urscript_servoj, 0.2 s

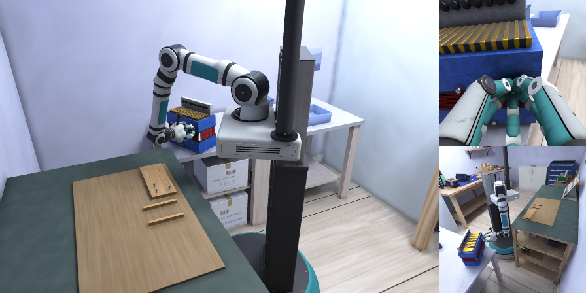R joints 23 71 95 -79 80 -45, 380 -403 804, -50 -84 -22, -33 42 -85, 6, tips 0 -10 147, 10 -3 147, 7 9 147, -6 9 147, -10 -3 148. Torso joints 693. Base. Camera 38 1202 1510, 10 -89 -44, -99 -11 -1
servoj([0.4090, 1.2323, 1.6535, -1.3860, 1.3926, -0.7804])
rq_move(246)
set_thumb([0.000, -0.010, 0.147])
set_index([0.010, -0.003, 0.147])
set_middle([0.007, 0.009, 0.147])
set_ring([-0.006, 0.009, 0.147])
set_little([-0.010, -0.003, 0.148])
set_torso([0.693])
set_base([0.000, 0.000, 0.0000])

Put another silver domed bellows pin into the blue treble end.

servoj([0.4094, 1.2375, 1.6512, -1.3869, 1.3901, -0.7776])
rq_move(244)
set_thumb([0.000, -0.011, 0.146])
set_index([0.011, -0.003, 0.147])
set_middle([0.008, 0.010, 0.147])
set_ring([-0.006, 0.010, 0.147])
set_little([-0.010, -0.003, 0.147])
